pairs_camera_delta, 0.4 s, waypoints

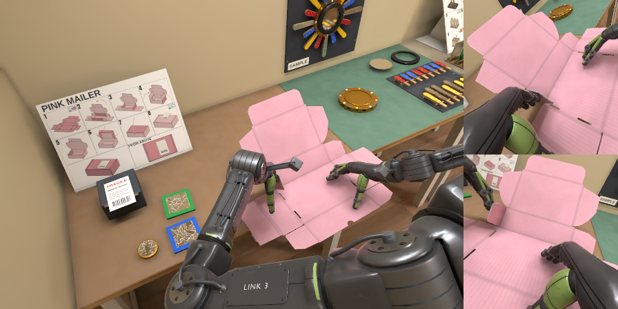R 336 110 949, -35 75 56, -44 -66 61, 96, tips 15 -12 123, 21 106 124, 4 107 125, -13 107 122, -28 104 102. L 115 111 889, 25 78 58, -13 62 -78, 96, tips 15 13 123, 21 -106 124, 4 -106 126, -12 -107 122, -28 -105 102. Base. Camera 786, -8 -71 -70

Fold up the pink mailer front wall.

R: position x=+2 y=-6 z=-7 rotation rx=-2.9 ry=+0.6 rz=-1.9 thumb thumb_x=+0 thumb_y=+0 thumb_z=+0 index index_x=+0 index_y=+0 index_z=+0 middle middle_x=+0 middle_y=+0 middle_z=+0 ring ring_x=-6 ring_y=-10 ring_z=+3 | L: position x=+22 y=+28 z=-38 rotation rx=+17.2 ry=-8.7 rz=-2.6 thumb thumb_x=+0 thumb_y=+0 thumb_z=+0 index index_x=+0 index_y=+0 index_z=+0 middle middle_x=+0 middle_y=+0 middle_z=+0 ring ring_x=+0 ring_y=+0 ring_z=+0 little little_x=+0 little_y=+0 little_z=+0 | base forward=+0 left=+0 turn_left=+0.0
